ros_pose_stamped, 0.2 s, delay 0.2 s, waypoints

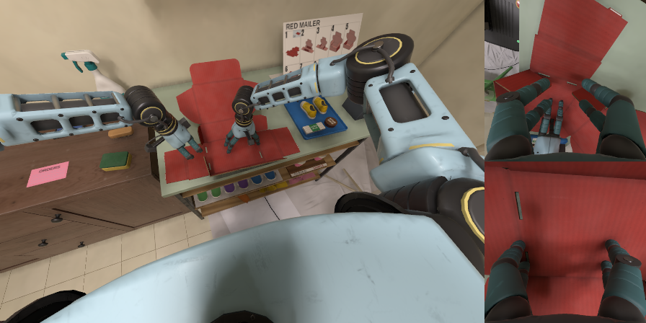R 490 -112 14, 1 0 -100, -4 100 0, 112, tips 18 -66 131, 19 66 131, -19 66 131, -19 -66 131. L 468 86 99, 11 -23 -97, 94 35 2, 45, tips 19 31 131, 19 -30 131, -19 -31 131, -19 30 131. Base. Head -17 61. Camera 114 24 573, 46 -17 -87, -30 -95 3
right_pose: {position: {x: 0.4895, y: -0.1122, z: 0.0145}, orientation: {x: -0.018, y: 1.000, z: 0.001, w: 0.004}}
right_gripper: {position: 0.1117}
right_thumb: {thumb_x: 0.0183, thumb_y: -0.0659, thumb_z: 0.1310}
right_index: {index_x: 0.0186, index_y: 0.0659, index_z: 0.1311}
right_middle: {middle_x: -0.0186, middle_y: 0.0662, middle_z: 0.1315}
right_ring: {ring_x: -0.0186, ring_y: -0.0660, ring_z: 0.1311}
left_pose: {position: {x: 0.4682, y: 0.0858, z: 0.0994}, orientation: {x: 0.566, y: 0.814, z: -0.065, w: 0.111}}
left_gripper: {position: 0.0448}
left_thumb: {thumb_x: 0.0186, thumb_y: 0.0312, thumb_z: 0.1306}
left_index: {index_x: 0.0186, index_y: -0.0297, index_z: 0.1306}
left_middle: {middle_x: -0.0186, middle_y: -0.0308, middle_z: 0.1305}
left_ring: {ring_x: -0.0186, ring_y: 0.0302, ring_z: 0.1307}
base: {forward: 0.0000, left: 0.0000, turn_left: 0.000}
head: {pan: -0.305, tilt: 1.071}

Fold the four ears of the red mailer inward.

right_pose: {position: {x: 0.4880, y: -0.1140, z: 0.0057}, orientation: {x: -0.021, y: 1.000, z: -0.001, w: 0.000}}
right_gripper: {position: 0.1009}
right_thumb: {thumb_x: 0.0195, thumb_y: -0.0636, thumb_z: 0.1322}
right_index: {index_x: 0.0186, index_y: 0.0591, index_z: 0.1340}
right_middle: {middle_x: -0.0186, middle_y: 0.0627, middle_z: 0.1319}
right_ring: {ring_x: -0.0186, ring_y: -0.0619, ring_z: 0.1330}
left_pose: {position: {x: 0.4822, y: 0.0721, z: 0.1133}, orientation: {x: 0.293, y: 0.954, z: -0.031, w: 0.055}}
left_gripper: {position: 0.0492}
left_thumb: {thumb_x: 0.0186, thumb_y: 0.0330, thumb_z: 0.1316}
left_index: {index_x: 0.0186, index_y: -0.0331, index_z: 0.1309}
left_middle: {middle_x: -0.0186, middle_y: -0.0327, middle_z: 0.1311}
left_ring: {ring_x: -0.0186, ring_y: 0.0334, ring_z: 0.1312}
base: {forward: -0.0001, left: -0.0001, turn_left: 0.000}
head: {pan: -0.302, tilt: 1.069}
